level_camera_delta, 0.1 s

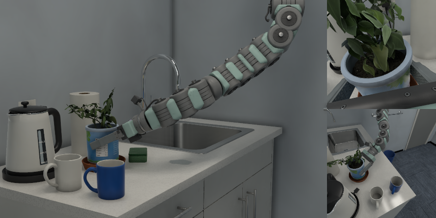R -212 359 1526, -87 43 23, 26 0 97, 105. Base. Camera 1360, 0 16 99, 100 0 0

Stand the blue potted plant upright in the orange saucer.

R500513499500500500496 B500500500
